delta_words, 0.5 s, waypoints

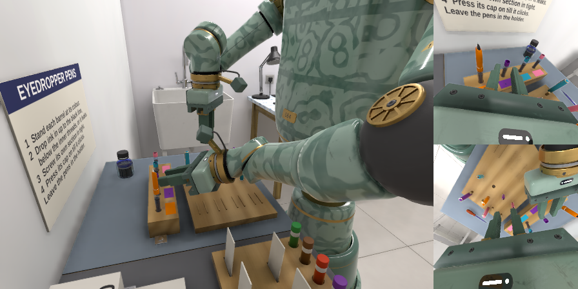R -24 211 551, 0 100 0, -33 0 -95, 22. L -110 275 463, -90 34 27, 28 -1 96, 24. Base. Camera 367, 0 39 92, 100 0 0

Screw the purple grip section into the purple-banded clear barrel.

R right 10 down 50 away 5 ccw 61 L right 0 B500500500
